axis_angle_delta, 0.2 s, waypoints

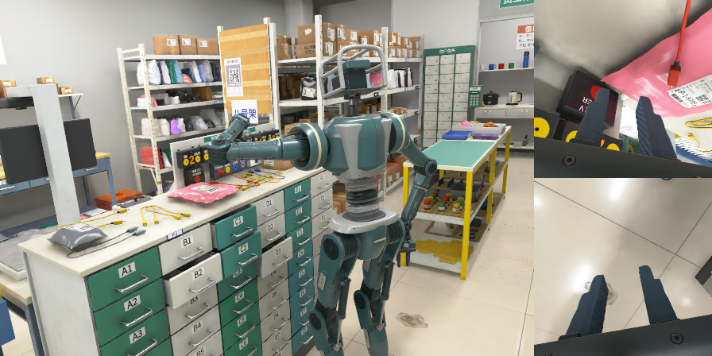R 93 -378 583, -1 -1 -100, 44 90 -1, 34. L 455 401 1170, 29 44 -85, -83 56 0, 29. Base. Camera -1167 1065 1515, 85 -47 -24, -50 -87 -6

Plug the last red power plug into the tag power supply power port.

right position: 0.0 0.0 0.0
left position: -3.6 2.3 -0.4; rotation: 0.08 -0.02 1.00 9.9; gripper: 3.0
